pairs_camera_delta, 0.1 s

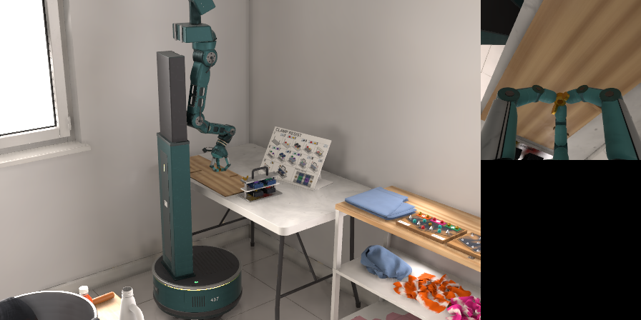R -120 65 3639, 0 94 34, 73 -23 65, 13, tips 0 -17 137, 13 7 136, -11 6 136. Base. Camera 1288, 0 -95 -32

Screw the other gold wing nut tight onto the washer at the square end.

position x=+47 y=-10 z=-30 rotation rx=+0.0 ry=-6.0 rz=-4.1 grip=-13 thumb thumb_x=+0 thumb_y=+5 thumb_z=-3 index index_x=-8 index_y=-3 index_z=-5 middle middle_x=+5 middle_y=-3 middle_z=-4 | base forward=+0 left=+0 turn_left=+0.0
